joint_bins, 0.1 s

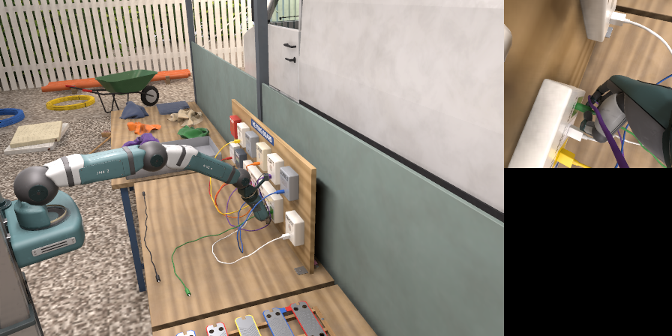R joints 2 82 41 32 123, 840 -13 114, 65 47 -59, -18 -66 -73, 1, tips 14 36 106, 18 58 109, 6 45 63. Torso joints 768. Base. Camera 15 -1228 964, 49 78 -40, 84 -55 -4

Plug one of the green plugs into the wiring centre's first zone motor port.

128 128 128 128 128 0 128 128 128 128 128 128 128 128 128 128 128 128 128
